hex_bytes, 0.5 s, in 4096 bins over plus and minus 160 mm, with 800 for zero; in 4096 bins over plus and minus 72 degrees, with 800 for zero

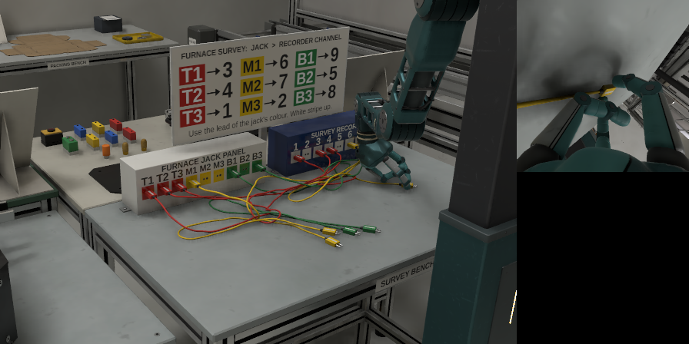R 410 724 1671, 68 72 -16, 70 -70 -16, 37, tips 0 30 106, 22 13 152, -22 13 152. Base. Camera 730, 1 39 92, 100 -3 0

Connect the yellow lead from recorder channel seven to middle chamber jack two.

800800800800800800ED28008008007027737948F4778795800800800
